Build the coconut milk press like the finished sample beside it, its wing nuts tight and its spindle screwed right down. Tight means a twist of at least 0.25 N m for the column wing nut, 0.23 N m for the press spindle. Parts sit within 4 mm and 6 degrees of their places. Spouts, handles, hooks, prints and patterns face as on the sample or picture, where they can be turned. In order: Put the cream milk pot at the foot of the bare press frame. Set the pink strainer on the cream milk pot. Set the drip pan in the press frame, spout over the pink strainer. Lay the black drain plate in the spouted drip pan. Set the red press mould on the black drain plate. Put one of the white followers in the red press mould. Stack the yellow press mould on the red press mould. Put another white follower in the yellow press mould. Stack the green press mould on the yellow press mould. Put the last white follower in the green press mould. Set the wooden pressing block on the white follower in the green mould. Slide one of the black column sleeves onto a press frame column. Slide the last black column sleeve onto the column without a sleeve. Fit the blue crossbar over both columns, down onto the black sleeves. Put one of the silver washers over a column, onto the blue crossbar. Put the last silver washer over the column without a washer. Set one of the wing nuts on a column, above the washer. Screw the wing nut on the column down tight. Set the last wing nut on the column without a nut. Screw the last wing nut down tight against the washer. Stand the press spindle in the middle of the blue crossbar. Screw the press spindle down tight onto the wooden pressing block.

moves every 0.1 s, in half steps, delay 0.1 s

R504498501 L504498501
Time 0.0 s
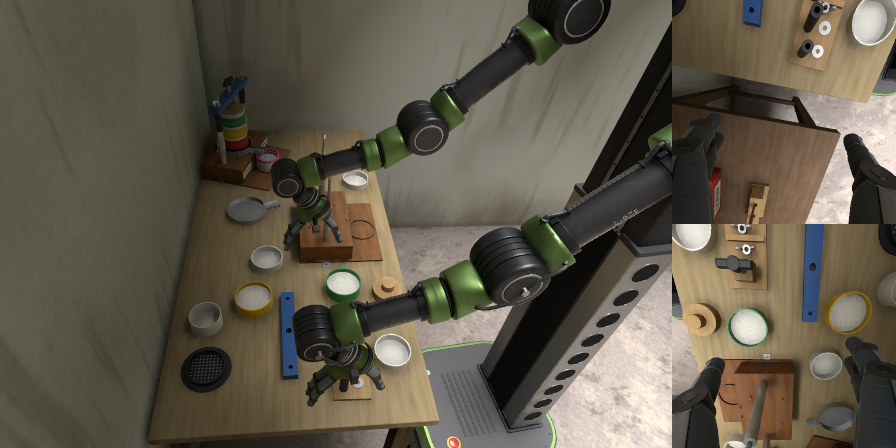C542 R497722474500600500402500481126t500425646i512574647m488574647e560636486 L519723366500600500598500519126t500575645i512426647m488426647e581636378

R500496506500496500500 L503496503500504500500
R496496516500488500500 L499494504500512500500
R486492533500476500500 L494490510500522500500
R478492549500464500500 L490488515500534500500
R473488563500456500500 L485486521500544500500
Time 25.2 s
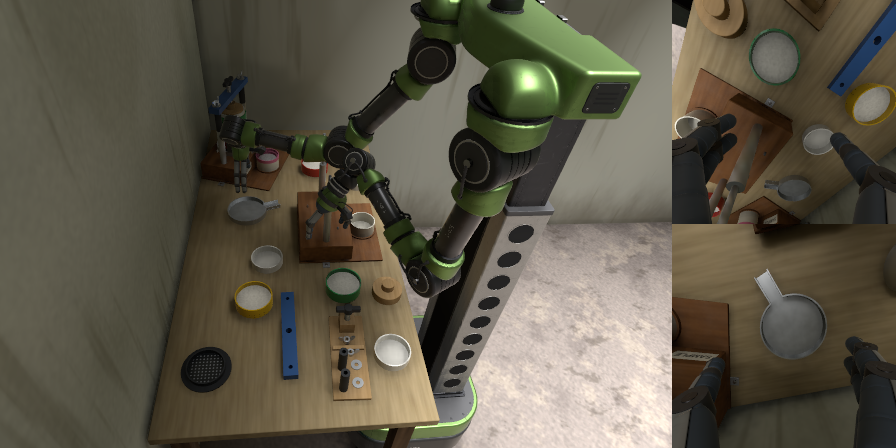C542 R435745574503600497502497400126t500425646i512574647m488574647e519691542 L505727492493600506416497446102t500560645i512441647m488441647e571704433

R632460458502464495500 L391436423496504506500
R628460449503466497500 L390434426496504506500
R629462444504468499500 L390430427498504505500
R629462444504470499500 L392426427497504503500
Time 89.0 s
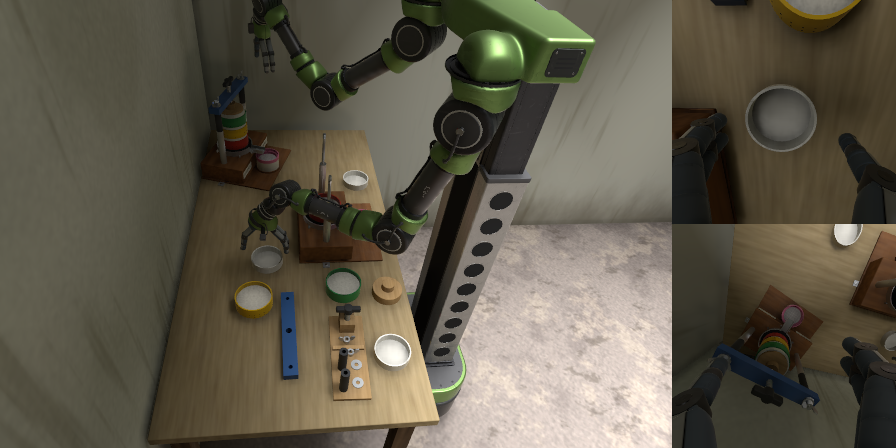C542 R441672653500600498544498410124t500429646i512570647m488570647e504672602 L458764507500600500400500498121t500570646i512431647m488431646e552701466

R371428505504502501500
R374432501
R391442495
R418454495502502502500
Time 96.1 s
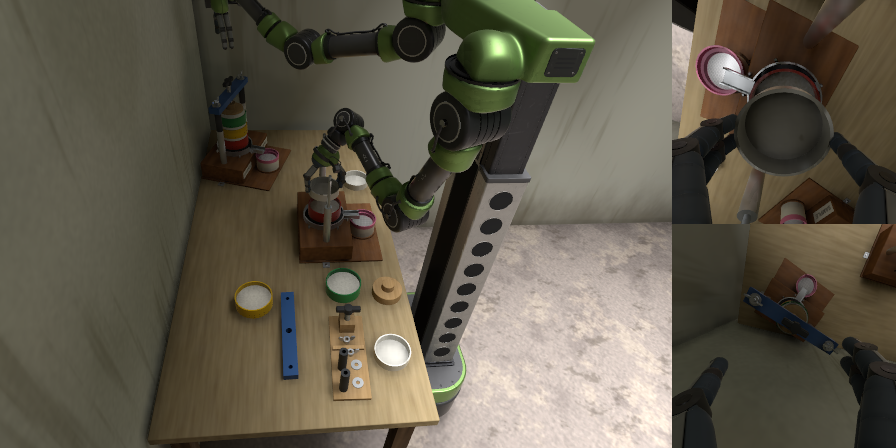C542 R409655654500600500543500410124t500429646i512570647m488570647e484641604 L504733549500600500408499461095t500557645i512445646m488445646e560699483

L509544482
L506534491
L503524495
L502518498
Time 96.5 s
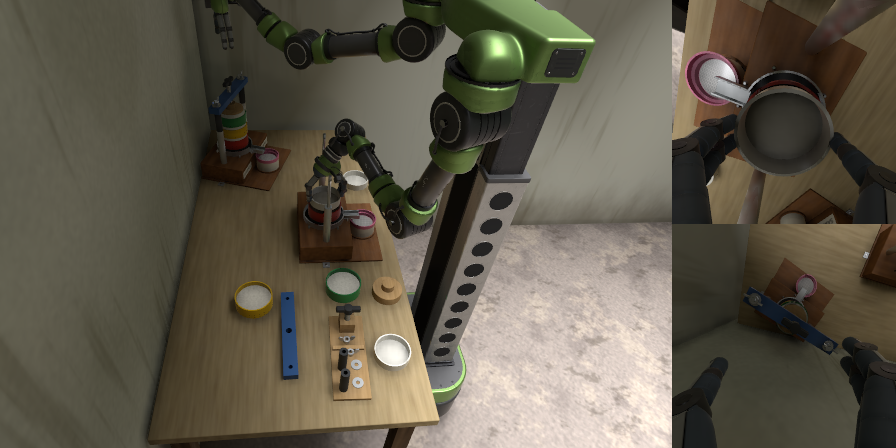C542 R409655654500600500543500410124t500429646i512570647m488570647e484641604 L505740546500600500408499461095t500557645i512445646m488445646e562701479

L502518498
L502520498
L502520498
L502518498
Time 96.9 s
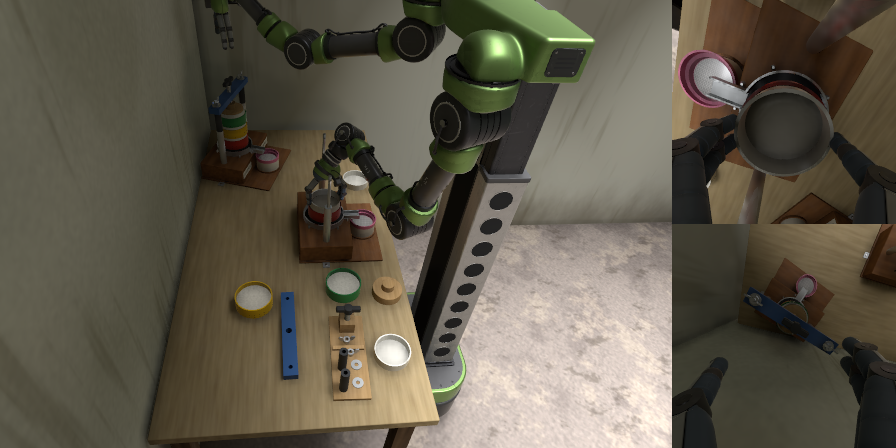C542 R409655654500600500543500410124t500429646i512570647m488570647e484641604 L505743546500600500408499461095t500557645i512445646m488445646e562701478

L500512500
hold
hold
L502500498
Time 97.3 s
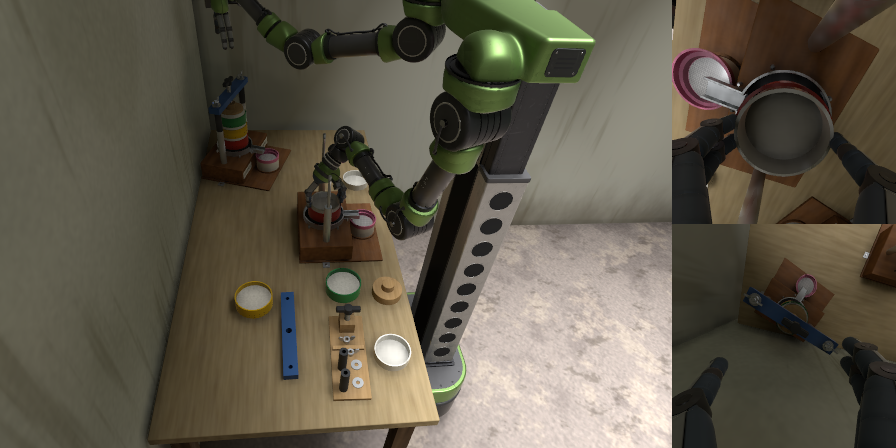C542 R409655654500600500543500410124t500429646i512570647m488570647e484641604 L505746546500600500408500461095t500557645i512445646m488445646e562701478

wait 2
L502500498500498500500t500490501i500508501m500508501
L502500500500496500500t500501500i500501500m500501500
L502498500t500502500i500499500m500499500
L502494500t500502500i500497500m500497500
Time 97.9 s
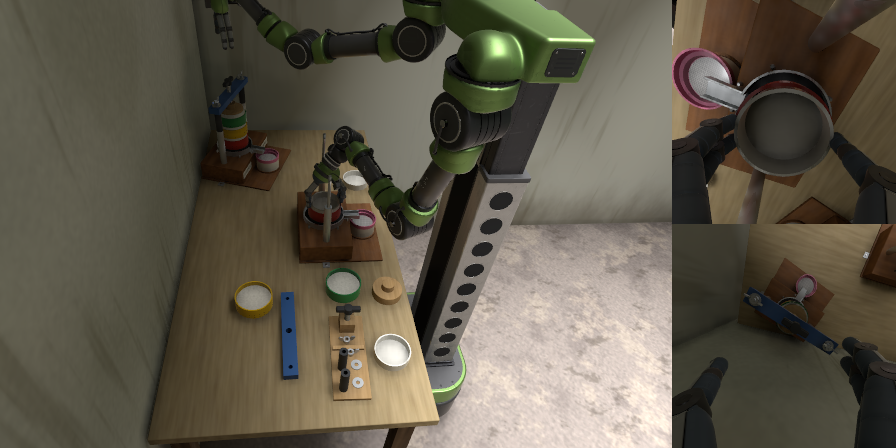C542 R409655654500600500543500410124t500429646i512570647m488570647e484641604 L505746546500600500408500460096t500558645i512444646m488444646e562701478

L502478498t500503500i500496500m500496500
L498458500500502502500t500507500i500492500m500492500
L479428508t500514500i500485500m500485500
L455406512499500504500
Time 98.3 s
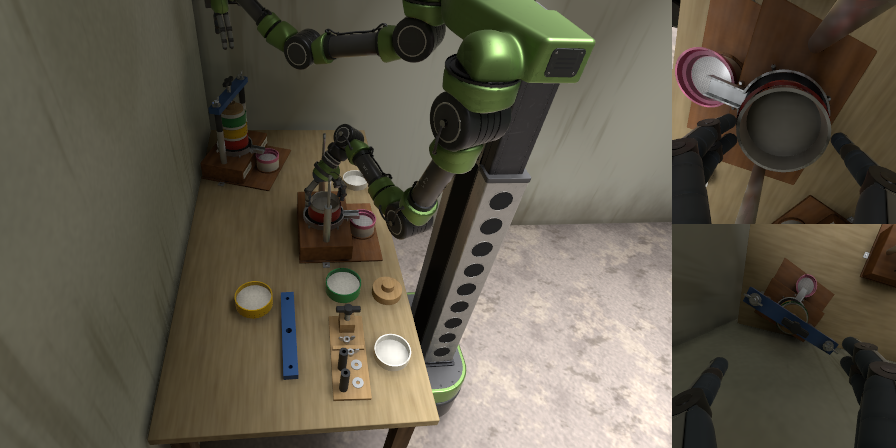C542 R409655654500600500543500410124t500429646i512570647m488570647e484641604 L505743546500600500409500460106t500562645i512440647m488440646e562701478

L429404501499496504500
L413414477
L412434439502496502500
L420452405504496501500
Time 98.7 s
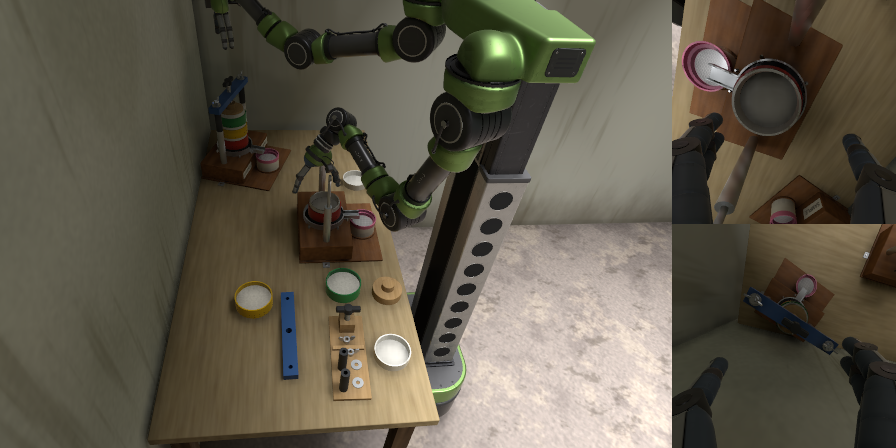C542 R409655654500600500543500410124t500429646i512570647m488570647e484641604 L495729547498600499409498459126t500574645i512427646m488427646e556698484

L431472378506494499500
L441488366506492499500
L445504364504488501500
L445522368500484502500
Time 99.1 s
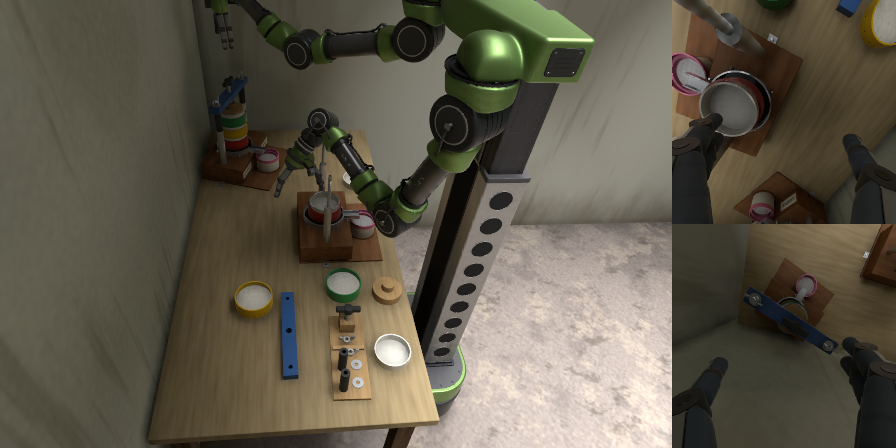C542 R409655654500600500543500410124t500429646i512570647m488570647e484641604 L483724531499600502410500456126t500574645i512427646m488427646e554700477

L448540371498478502500
L449554375496474503500
L452566379496472503500
L452572381496472503500
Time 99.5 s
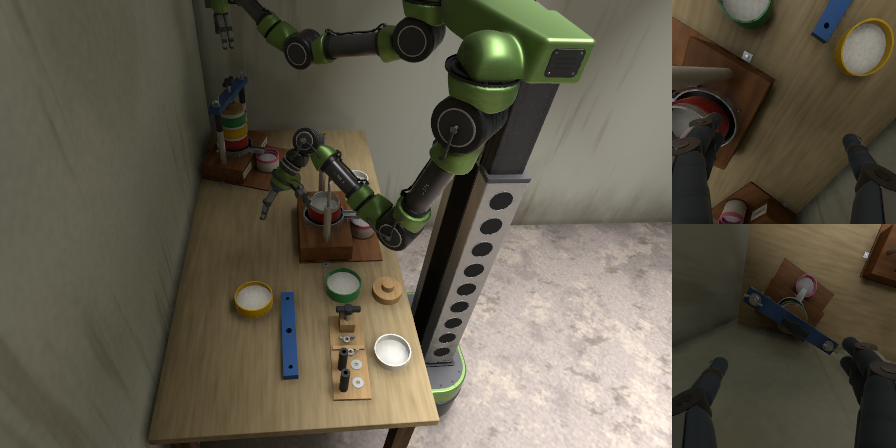C542 R409655654500600500543500410124t500429646i512570647m488570647e484641604 L474729510498600503415500447126t500574645i512427646m488427646e555702469

L452576383498472502500
L453576385498472500500
L453580385498472500500
L453580387498474498500
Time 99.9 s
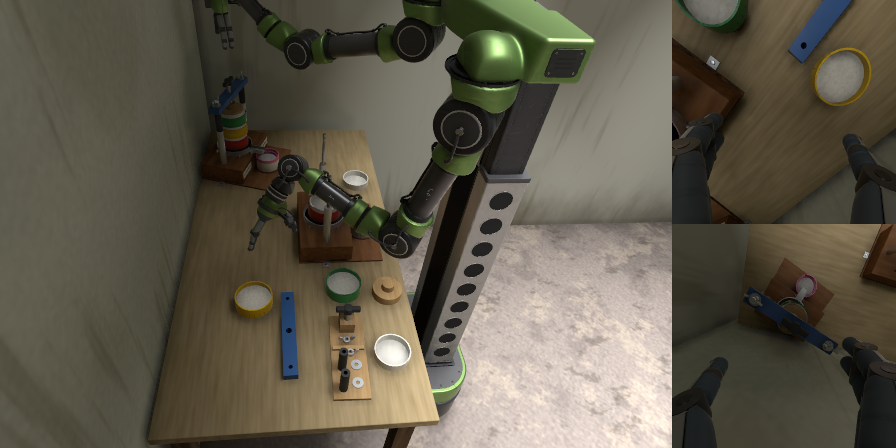C542 R409655654500600500543500410124t500429646i512570647m488570647e484641604 L466741491497600501424499434126t500574645i512427646m488427646e556703464

L451580387498474498500
L454578391500476498500
L461566408500480498500
L471550428500484498500
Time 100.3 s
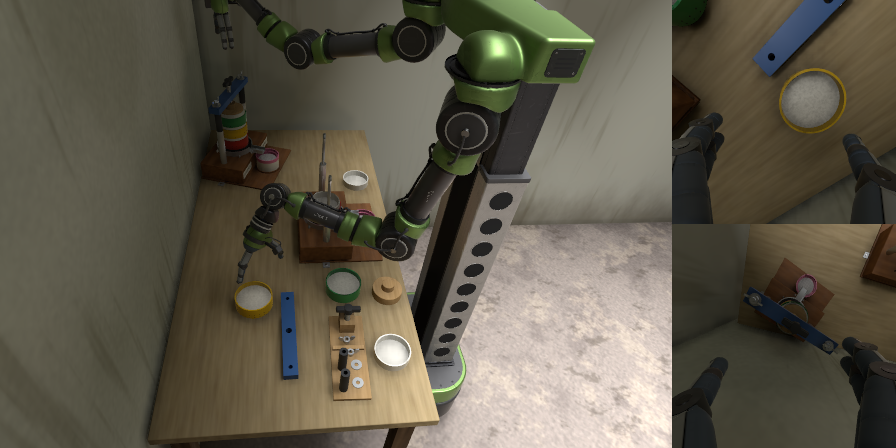C542 R409655654500600500543500410124t500429646i512570647m488570647e484641604 L458754474499600500435499424126t500574645i512427646m488427646e552702461

L484530456
hold
hold
hold
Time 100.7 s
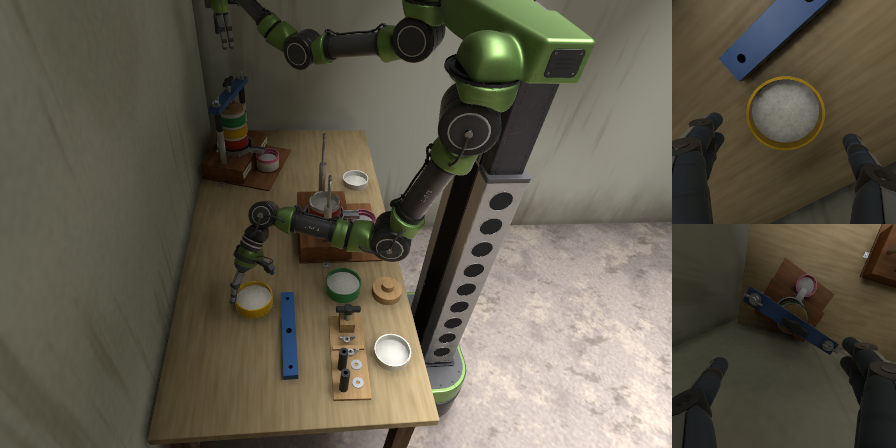C542 R409655654500600500543500410124t500429646i512570647m488570647e484641604 L454760465500600500440500420126t500574645i512427646m488427646e549701460

hold
hold
L506518497
L509538494
L509558494
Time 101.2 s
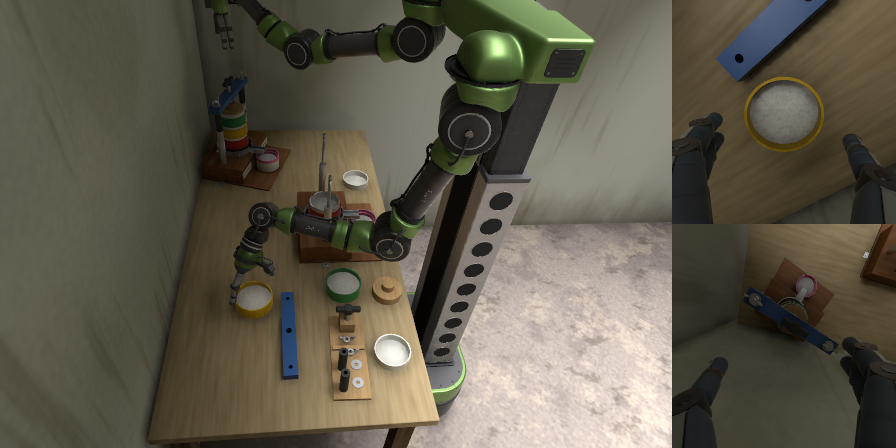C542 R409655654500600500543500410124t500429646i512570647m488570647e484641604 L454762464500600500440500420126t500574645i512427646m488427646e549701460

L507562495
L504554497
L502540500
L502524500
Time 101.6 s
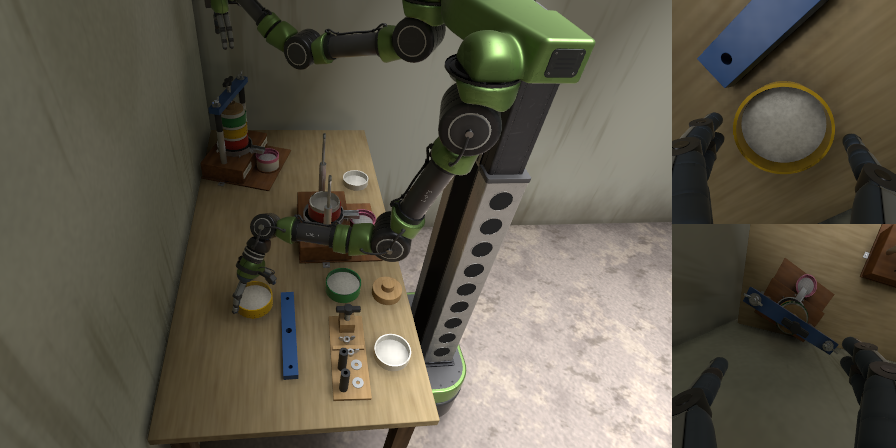C542 R409655654500600500543500410124t500429646i512570647m488570647e484641604 L454771464500600500440500420126t500574645i512427646m488427646e549701460

hold
hold
hold
hold
Lt500494500i500506500m500506500
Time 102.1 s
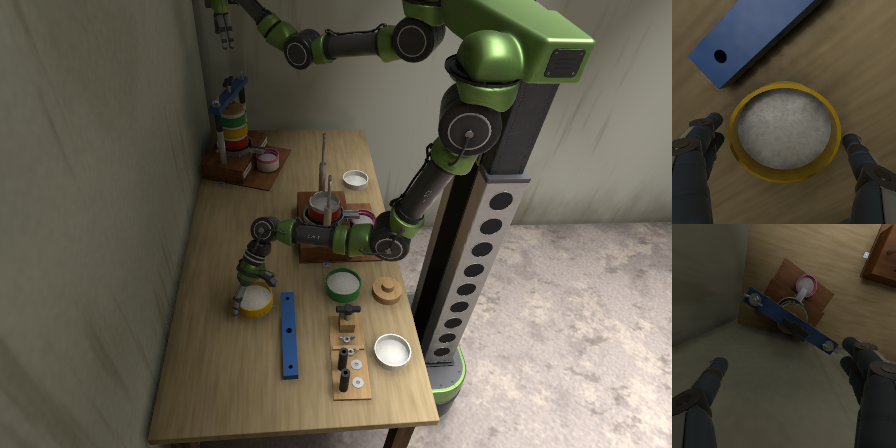C542 R409655654500600500543500410124t500429646i512570647m488570647e484641604 L455773464500600500440500420126t500574645i512427646m488427646e548701460

hold
Lt500495500i500505500m500505500
Lt500495500i500505500m500505500
Lt500494500i500505500m500505500
Lt500495500i500505500m500505500
Lt500500501i500504500m500505500
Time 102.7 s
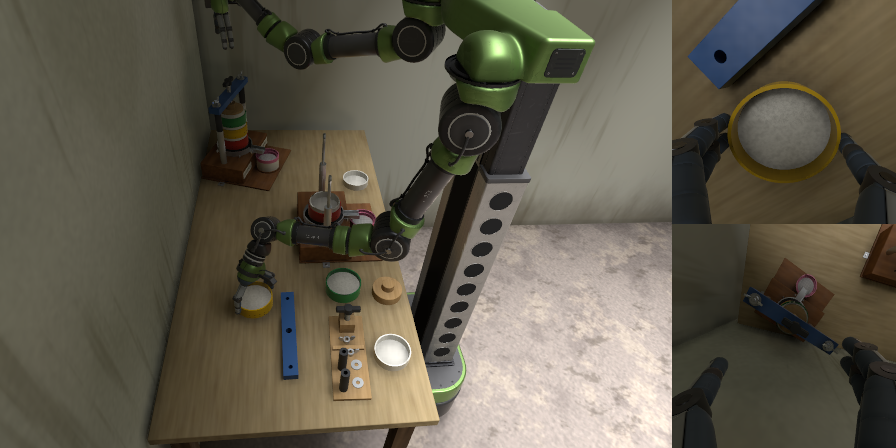C542 R409655654500600500543500410124t500429646i512570647m488570647e484641604 L455773464500600500440500420110t500564645i512437647m488437647e548701460

Lt500502500i500505500m500505500
Lt500494501i500502501m500502501
Lt500484501i500506501m500506501
Lt500477502i500511502m500511502
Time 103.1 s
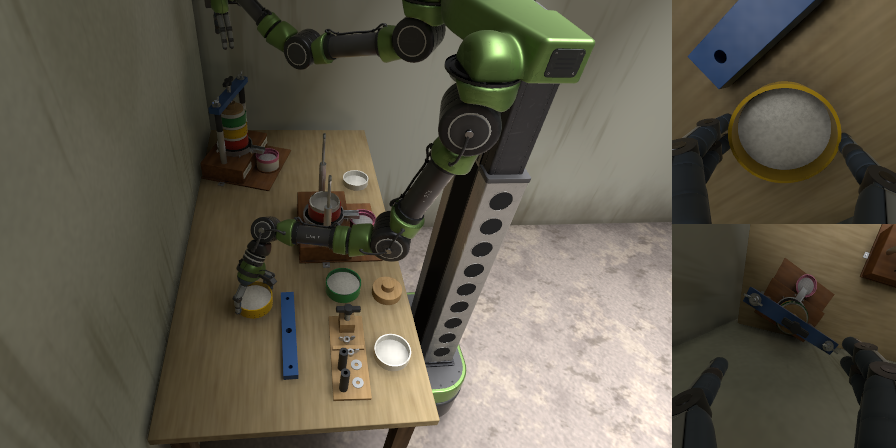C542 R409655654500600500543500410124t500429646i512570647m488570647e484641604 L455773464500600500440500420107t500564646i512439647m488439647e548701460

Li500515502m500515502
L502488500t500481501i500518502m500518502
L502470500
L506444513500504500500
L517418536500508500500
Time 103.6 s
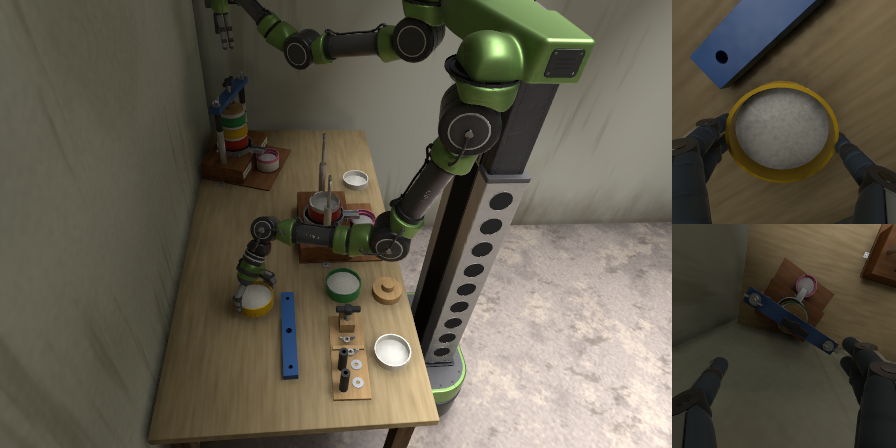C542 R409655654500600500543500410124t500429646i512570647m488570647e484641604 L455772464500600500440500420104t500560646i512439647m488439647e549701460

L527402560500514500500
L537400581500520500500
L545404593502524500500
L547410601502526500500
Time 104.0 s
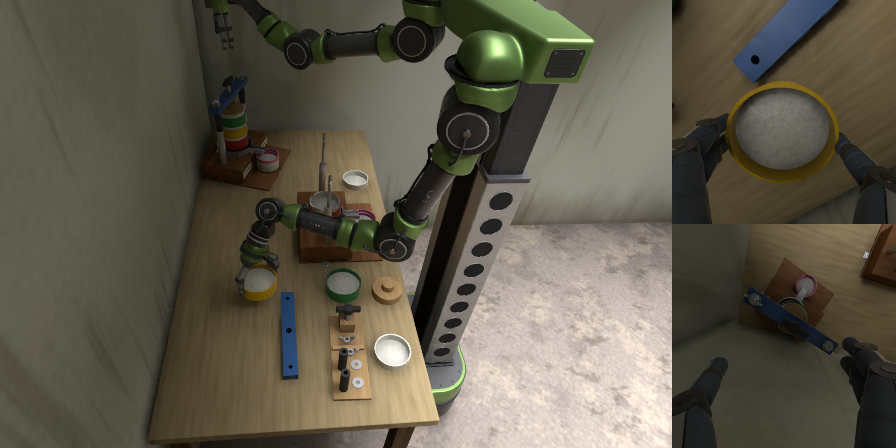C542 R409655654500600500543500410124t500429646i512570647m488570647e484641604 L458759472500600499435499424104t500560645i512439647m488439647e553702461

L550414605502526500500
L550418605500526500500
L552418606500526500500
L552418606500528500500
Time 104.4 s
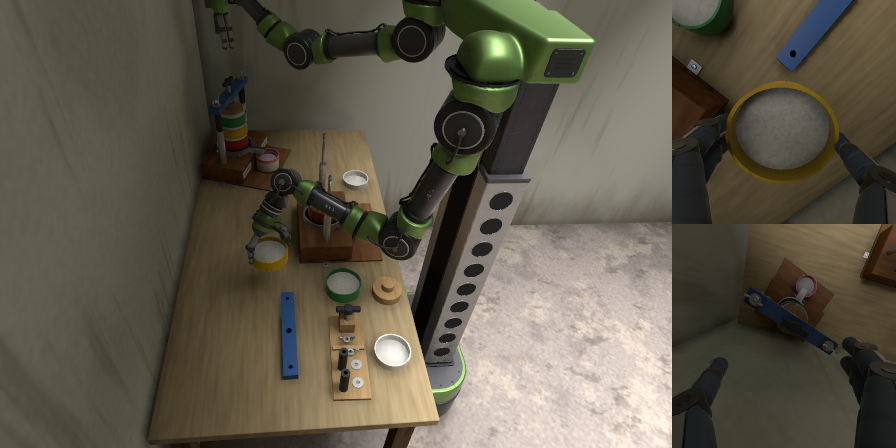C542 R409655654500600500543500410124t500429646i512570647m488570647e484641604 L465745488499600500425499434104t500560645i512439647m488439647e556703463

L552418606502528498500
L554422608502528498500
L553426610502524498500
L551430615500522500500
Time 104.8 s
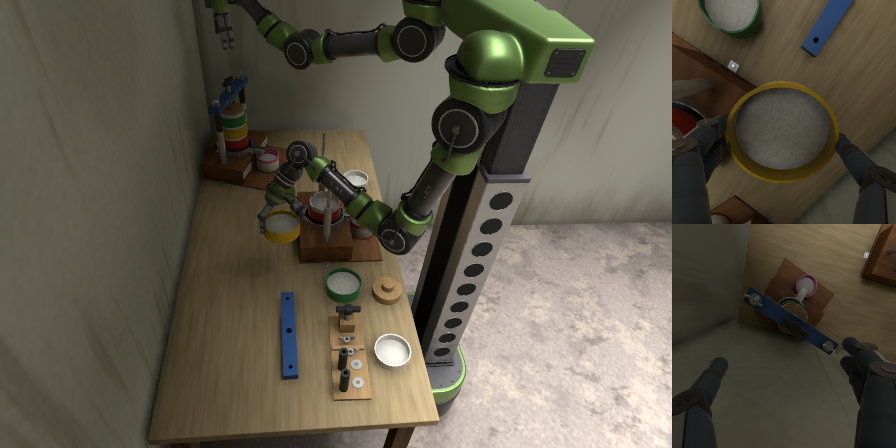C542 R409655654500600500543500410124t500429646i512570647m488570647e484641604 L473732505500600500416500446104t500560645i512439647m488439647e556702467

L550438619500518500500
L549446623500514500500
L555462622502510500500
L566480618502508500500
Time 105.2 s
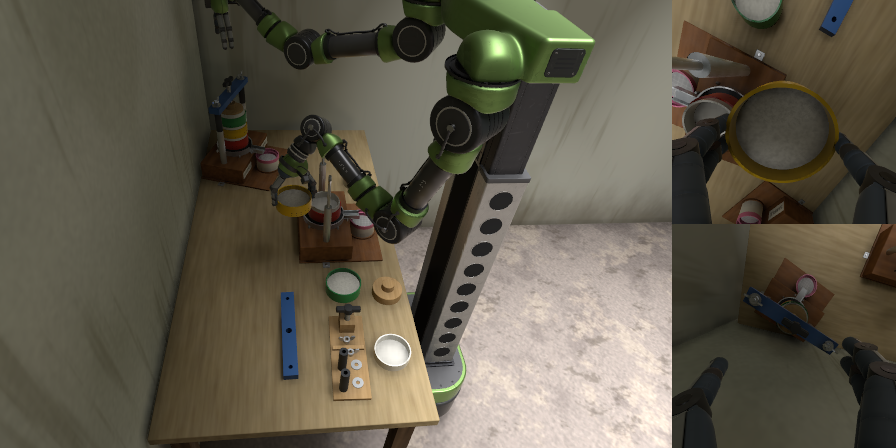C542 R409655654500600500543500410124t500429646i512570647m488570647e484641604 L481722524499600499410499456104t500560645i512439647m488439647e553700476

L582502607
L596520594500506500500
L595530576
L581532554
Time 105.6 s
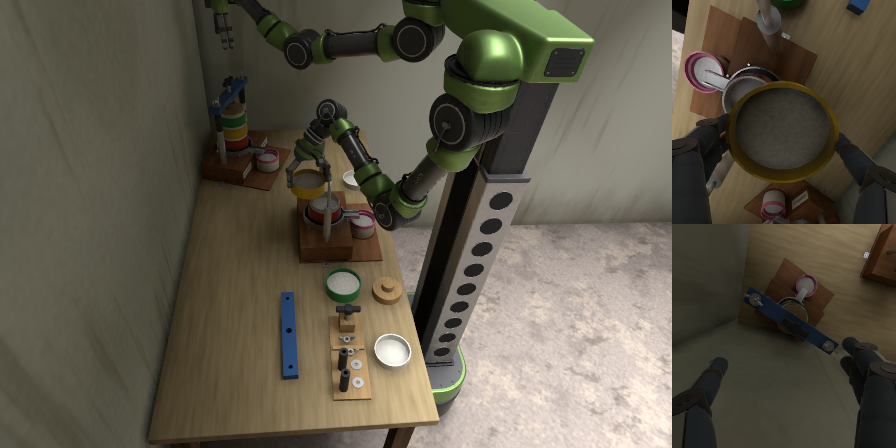C542 R409655654500600500543500410124t500429646i512570647m488570647e484641604 L492721543499600500409499459104t500560645i512439647m488439647e554698484

L557524532
hold
L515504505
hold
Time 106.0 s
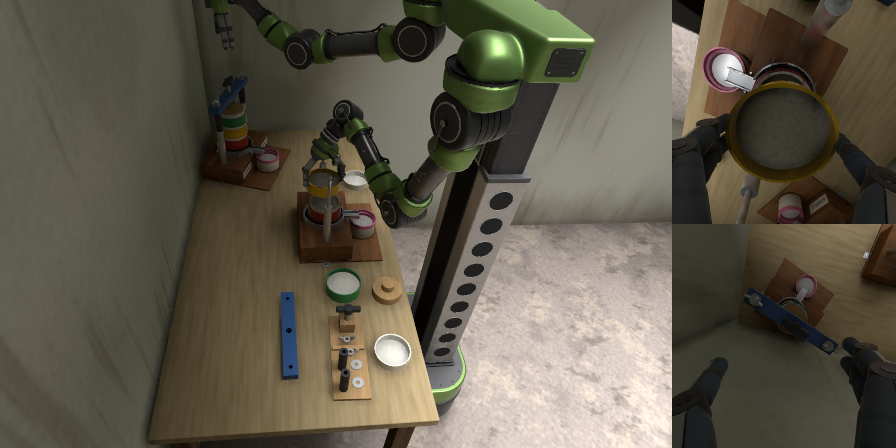C542 R409655654500600500543500410124t500429646i512570647m488570647e484641604 L503726550499600499408499460104t500560645i512439647m488439647e558698485

hold
hold
L504506491502502498500
L507518482
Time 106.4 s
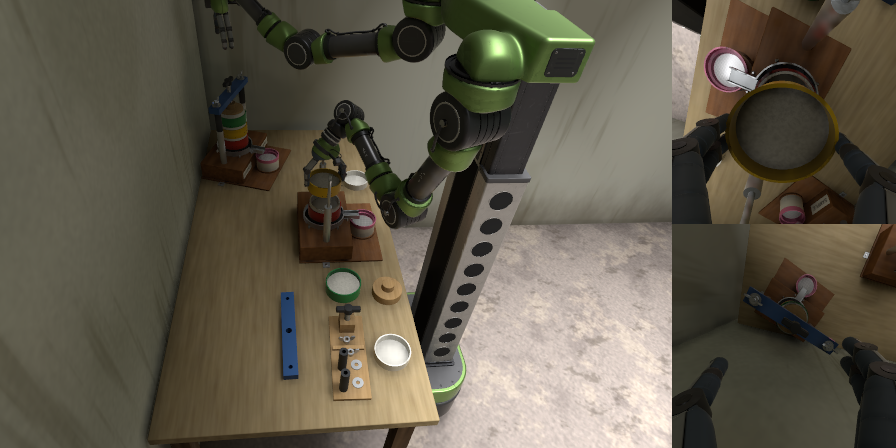C542 R409655654500600500543500410124t500429646i512570647m488570647e484641604 L503726550500600499408499460104t500560645i512439647m488439647e558698485

L508534474
L508542474
L507540481
L504532489
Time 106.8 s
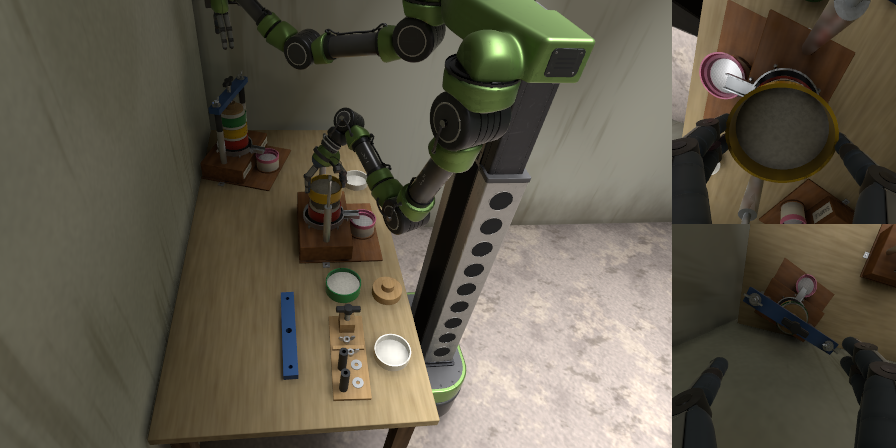C542 R409655654500600500543500410124t500429646i512570647m488570647e484641604 L504732547501600500408501461104t500560645i512439647m488439647e560700481

L503524495
L504518497
L502514500
L502512498
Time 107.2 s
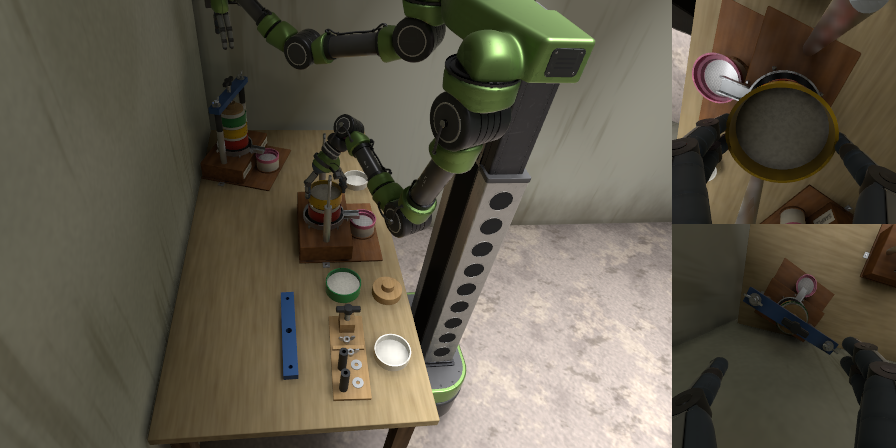C542 R409655654500600500543500410124t500429646i512570647m488570647e484641604 L504736546501600500408501461104t500560645i512439647m488439647e561700479

L502508498
hold
hold
hold
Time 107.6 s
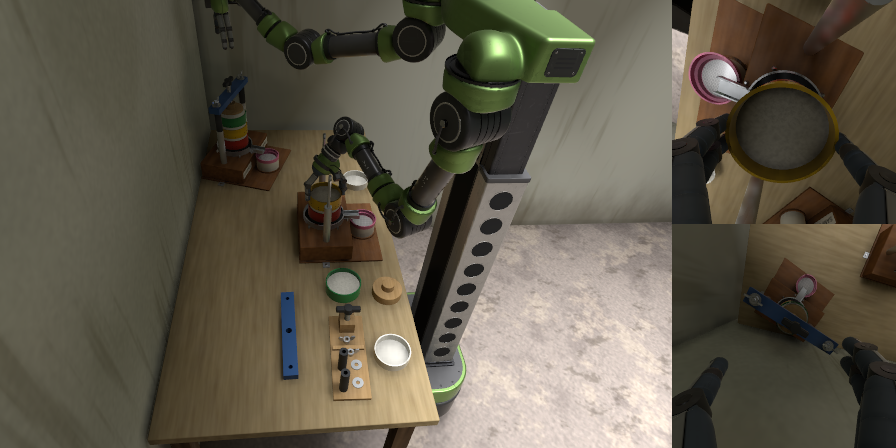C542 R409655654500600500543500410124t500429646i512570647m488570647e484641604 L504738546501600500408500461104t500560645i512439647m488439647e561701479

L502500500t500486501i500513501m500513501
Lt500495501i500504501m500504501
L502498500500502500500t500501500i500499500m500499500
L502494498t500502500i500498500m500498500
L502478498500500500500t500503500i500497500m500497500
L502458498t500504500i500496500m500496500
L507422495502504502500t500509500i500492500m500493500
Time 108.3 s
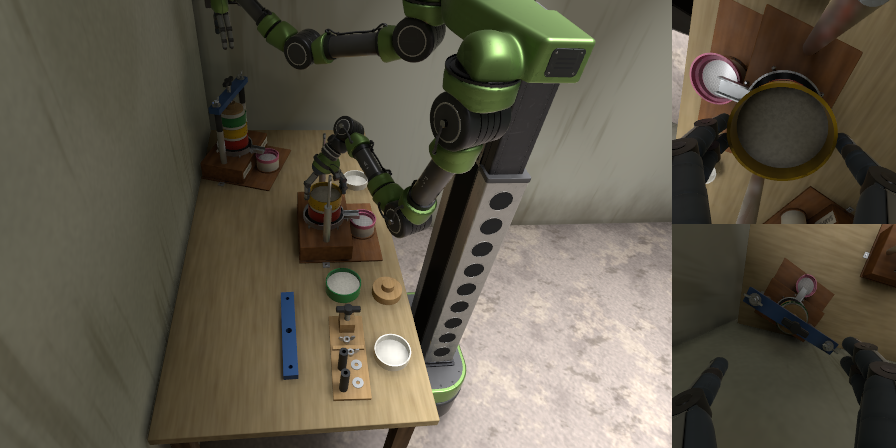C542 R409655654500600500543500410124t500429646i512570647m488570647e484641604 L504736546501600500408501461111t500564645i512436647m488436647e561701479

L512396488503510504500t500507500i500495500m500495500
L518386466503516508500i500498500
L517392438504520509500
L511420404501516508500
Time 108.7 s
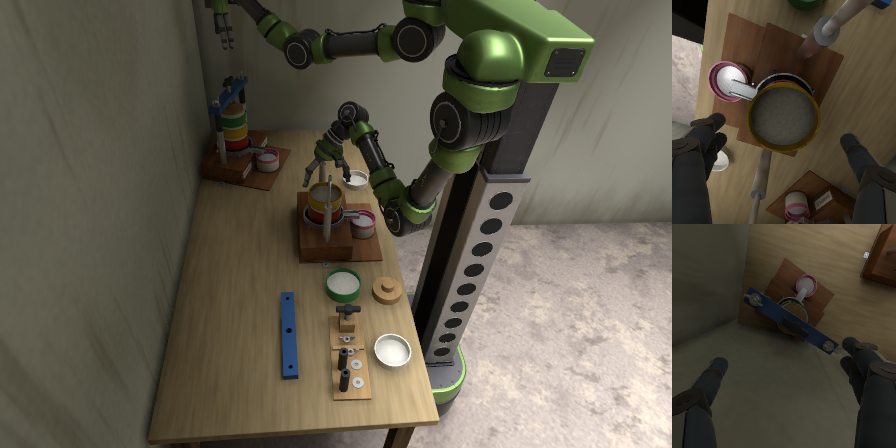C542 R409655654500600500543500410124t500429646i512570647m488570647e484641604 L506721544498600502406499466125t500571645i512430647m488430646e561700480

L501446380501508506500
L496474365
L495494359500498502500
L499512358500496500500
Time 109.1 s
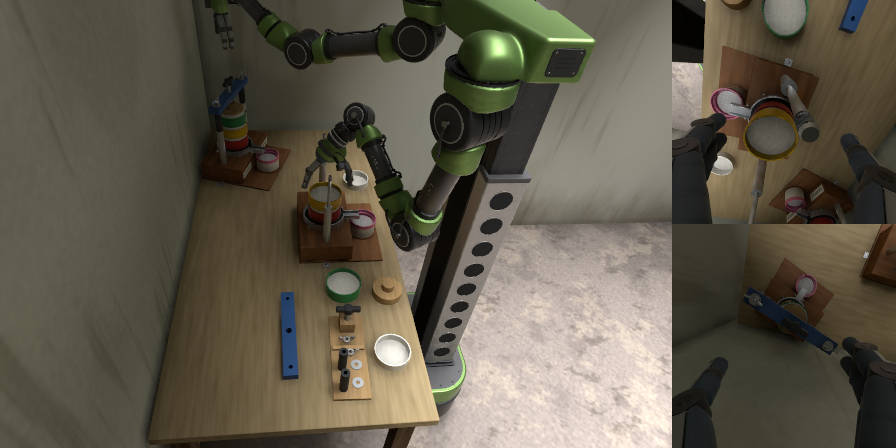C542 R409655654500600500543500410124t500429646i512570647m488570647e484641604 L506712526495600503404496471125t500572645i512430647m488430646e565703470

L501526362502494498500
L500542366499494496500
L497556370499494496500
L494568375497494496500
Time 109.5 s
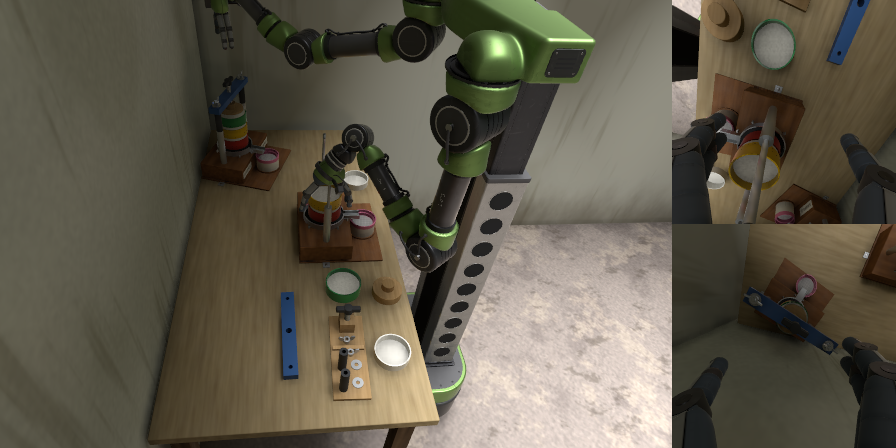C542 R409655654500600500543500410124t500429646i512570647m488570647e484641604 L505717504497600504405498469125t500572645i512430647m488430646e574705455

L490576380497494496500
L489580384495494497500
L488580390495494497500
L489568406
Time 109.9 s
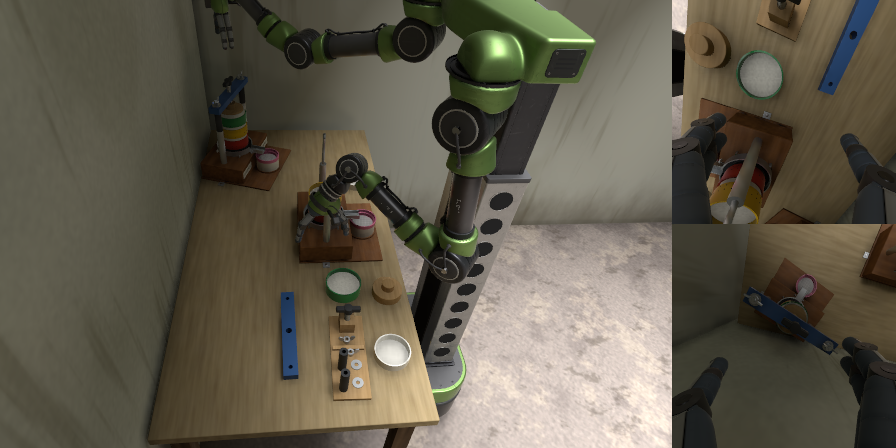C542 R409655654500600500543500410124t500429646i512570647m488570647e484641604 L503729485499600502406500466125t500572645i512430647m488430646e587704446

L493554428496496499500
L496532456
hold
hold
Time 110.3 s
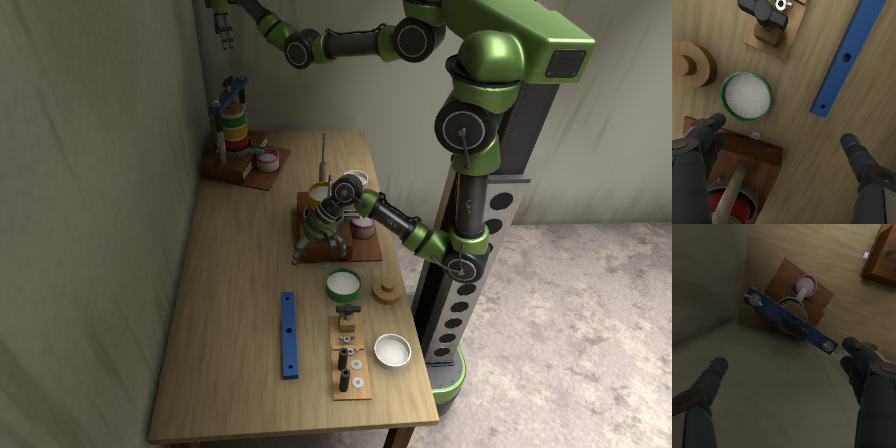C542 R409655654500600500543500410124t500429646i512570647m488570647e484641604 L502737474500600500407501464125t500572645i512430647m488430646e594703445

hold
hold
hold
B494505500
B484513500
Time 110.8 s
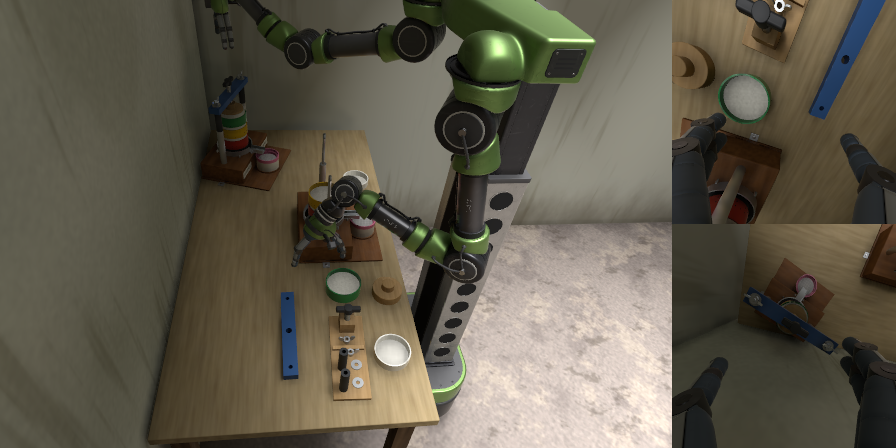C542 R409655654500600500543500410124t500429646i512570647m488570647e484641604 L502738473500600500407500464125t500572645i512430647m488430646e595702445

B472522500
B463529500
B456535500
B452538500
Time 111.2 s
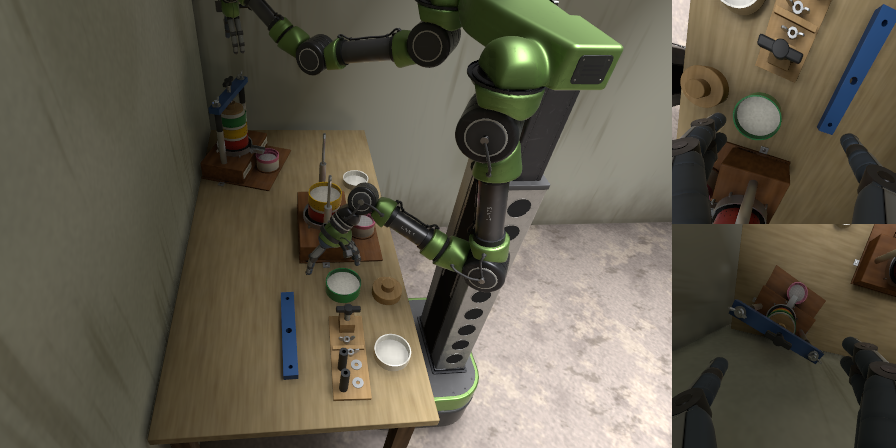C542 R422655646500600500543500410124t500429646i512570647m488570647e495642597 L515738465500600500407500464125t500572645i512430647m488430646e606702438

B452538500
B456535501
B462531501
B470524500
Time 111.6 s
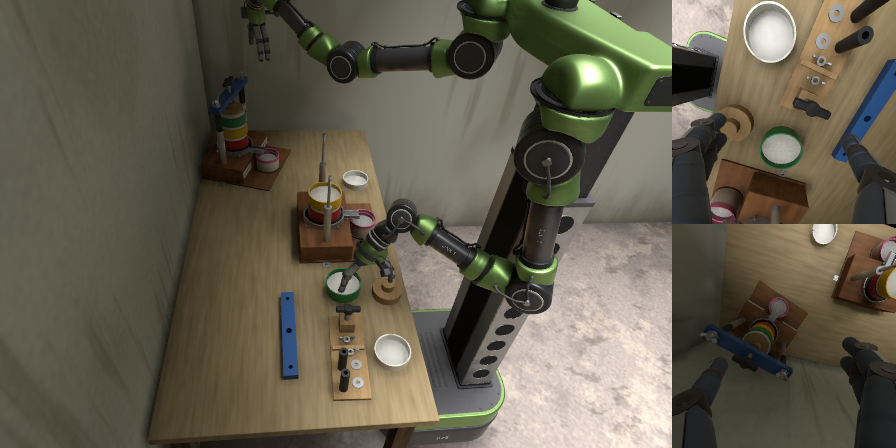C542 R444654631500600500543500410124t500429646i512570647m488570647e516641583 L537737450500600500407500463125t500572645i512430647m488430646e627702424

B481515500
B492506500
hold
hold
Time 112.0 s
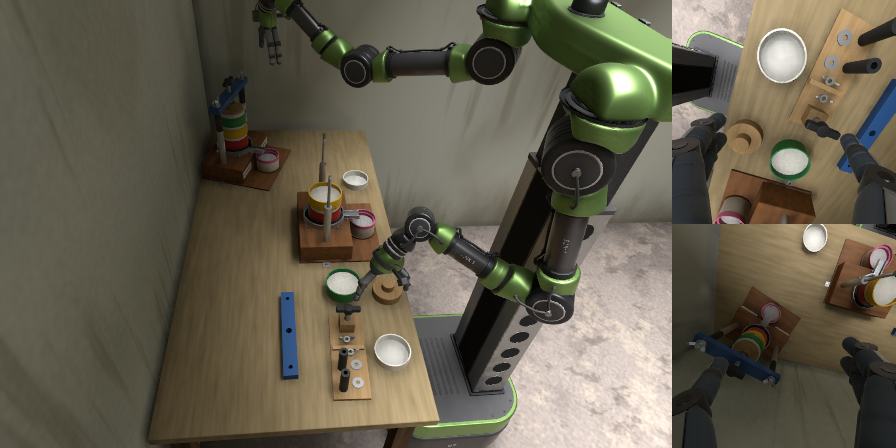C542 R452654626500600500543501410124t500429646i512570647m488570647e526641577 L545737445500600500407500463125t500572645i512430647m488430646e637702418

hold
hold
hold
hold
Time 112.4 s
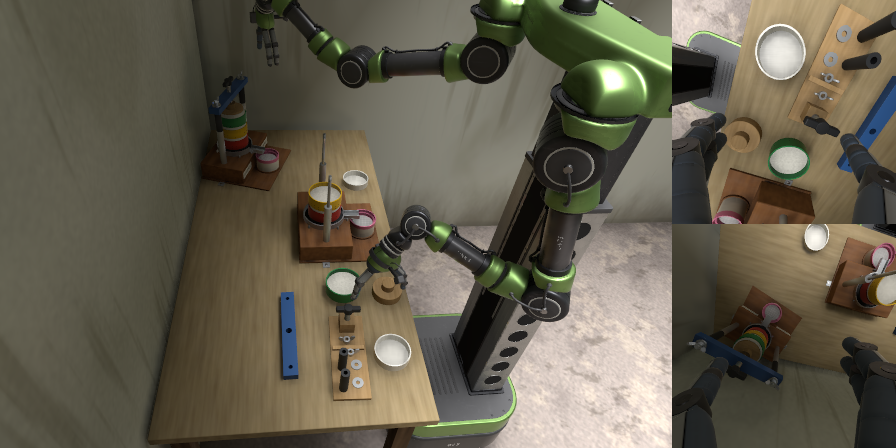C542 R450655627500600500543500410124t500429646i512570647m488570647e526641577 L543738446500600500407500463125t500572645i512430647m488430646e637702418

hold
hold
hold
hold
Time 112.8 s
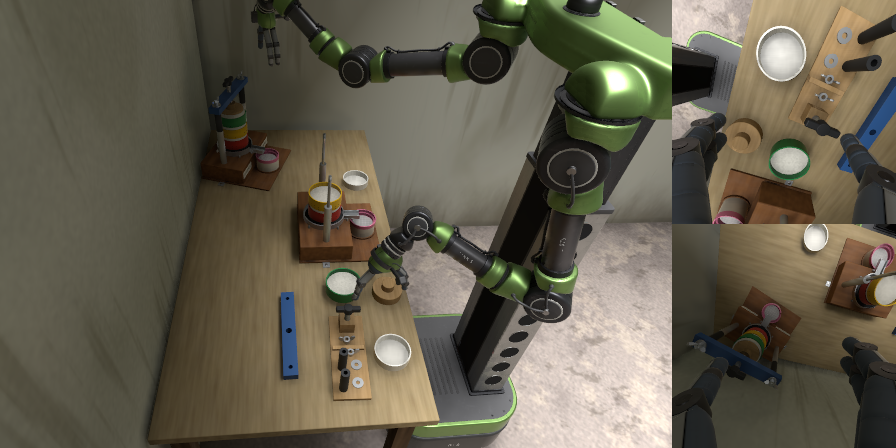C542 R451655627500600500543500410124t500429646i512570647m488570647e526641577 L544738446500600500407500463125t500572645i512430647m488430646e637702418

hold
hold
hold
R516514497500504500500t500502501i500498501
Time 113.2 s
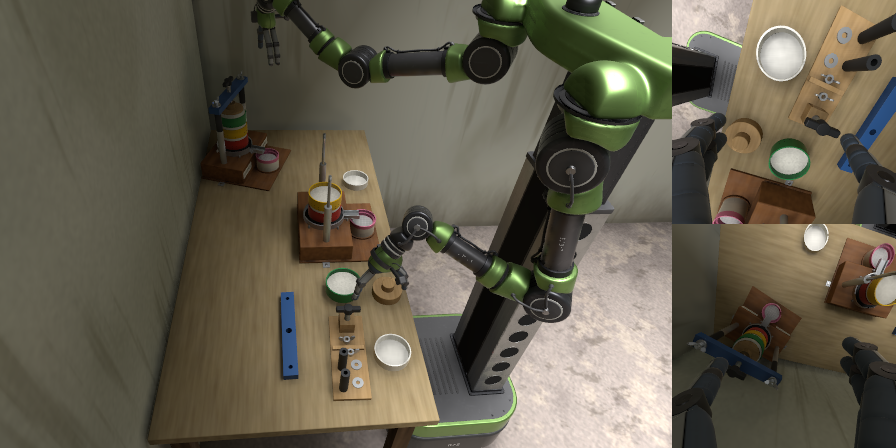C542 R451655627500600500543500410124t500429646i512570647m488570647e526641577 L544738446500600500407500463125t500572645i512430647m488430646e637702418

R530532497500510500500t500508502i500494502m500495501
R552562495500518500500t500502500i500498500m500499500
R572586493500524500500t500508502i500494502m500495502
R586602493500528500500t500497499i500502499m500501499
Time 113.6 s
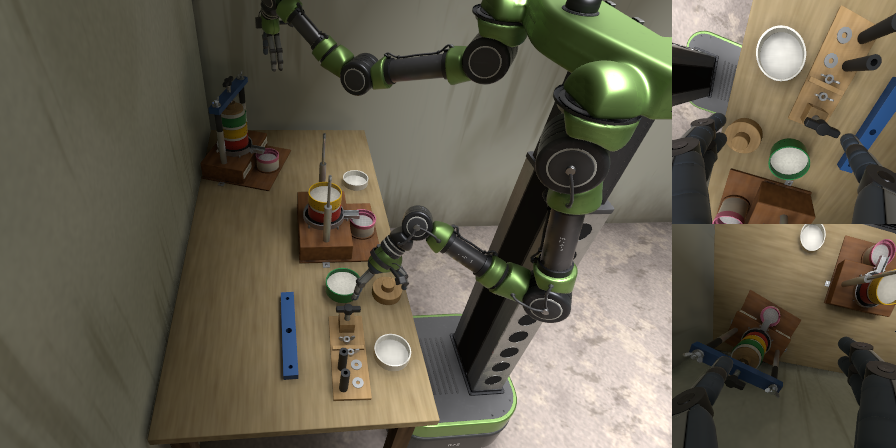C542 R455661627500600500537500407117t500433647i512566648m488568648e528646576 L544738446500600500407500463125t500572645i512430647m488430646e637702418

R592610494500530500500
R592612494500532500500
R592612494500532500500
R592612492500532498500
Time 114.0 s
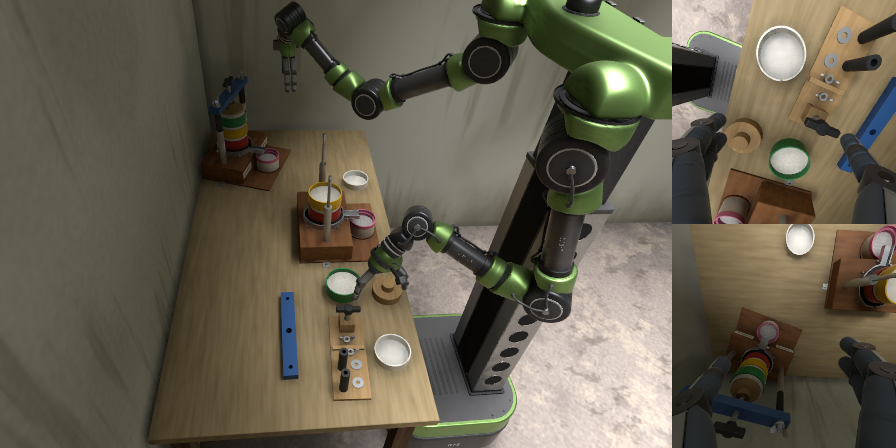C542 R469679626499600500522500402120t500431646i512568647m488568647e538665574 L544738446500600500407500463125t500572645i512430647m488430646e637702418

R594612491500532498500
R594614491500532498500
R594614493500532500500
R592614494500532500500
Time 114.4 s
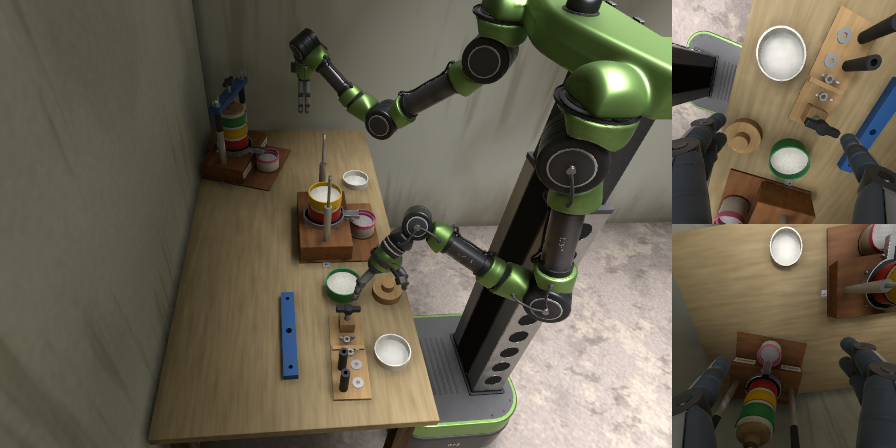C542 R484697625500600500504500400121t500431646i512568647m488568647e550679569 L544738446500600500407500463125t500572645i512430647m488430646e637702418

R592612492500530500500
R592612492500530500500
R592612492500532498500
R592612492500532498500
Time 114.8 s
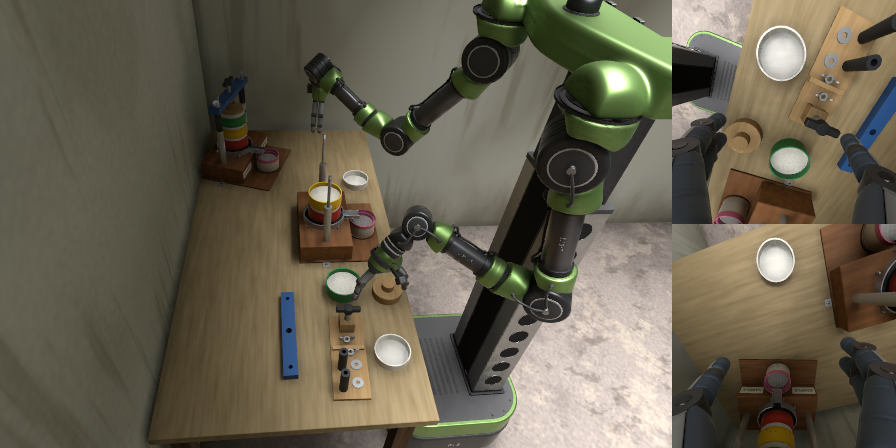C542 R498716624499600500487500401121t500431646i512568647m488568647e563690564 L544738446500600500407500463125t500572645i512430647m488430646e637702418

R592612492500532500500
R592614494502532500500
R592614494502532500500
R592614494500532500500
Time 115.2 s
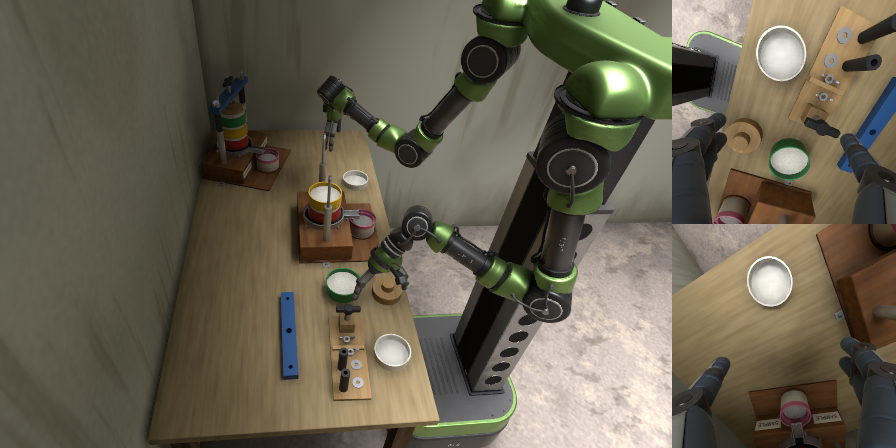C542 R512734623500600500469500405121t500431646i512568647m488568647e575697559 L544738446500600500407500463125t500572645i512430647m488430646e637702418

R592612494500530500500
R592612492500530500500
R590608492500530500500
R576592492500526500500
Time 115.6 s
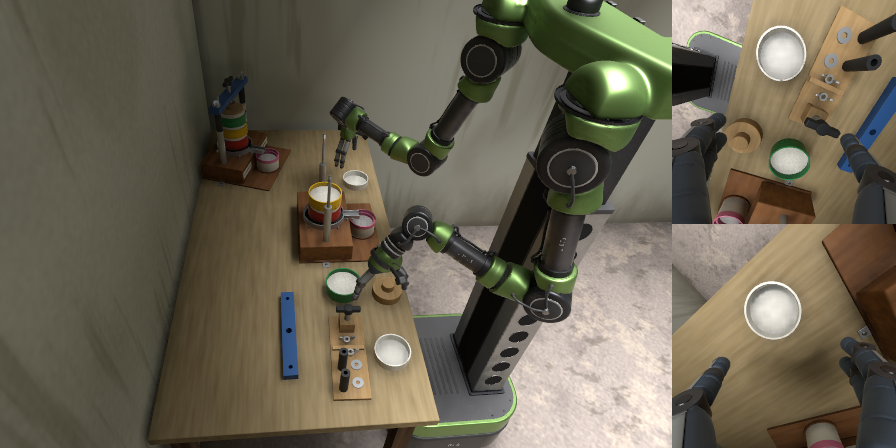C542 R527753622500600500453500412121t500431646i512568647m488568647e585701553 L544738446500600500407500463125t500572645i512430647m488430646e637702418

R560570495500520500500
R536542498
hold
R508506499
